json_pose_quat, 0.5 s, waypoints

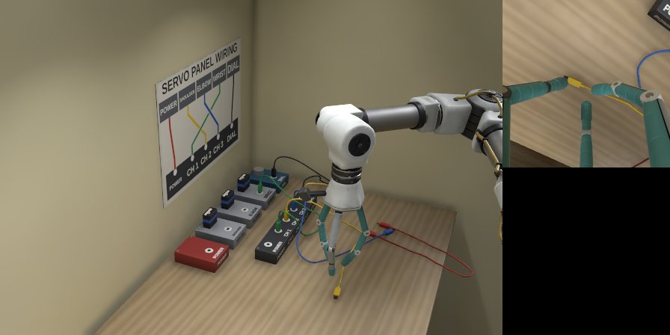R 436 -353 831, 1 1 -100, -17 -99 -1, 31, tips 0 -35 199, 13 7 199, -13 8 200. Base. Camera 394 702 1587, 19 -87 -46, -98 -22 1
{"arm": {"position": [0.436, -0.353, 0.831], "rotation": [0.005, -0.997, 0.083, -0.005], "gripper": 0.031, "thumb": [0.000, -0.035, 0.199], "index": [0.013, 0.007, 0.199], "middle": [-0.013, 0.008, 0.200]}, "base": [0.000, 0.000, 0.000]}

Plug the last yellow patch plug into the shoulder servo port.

{"arm": {"position": [0.426, -0.346, 0.794], "rotation": [0.008, -0.998, 0.055, 0.001], "index": [0.013, 0.008, 0.199]}}
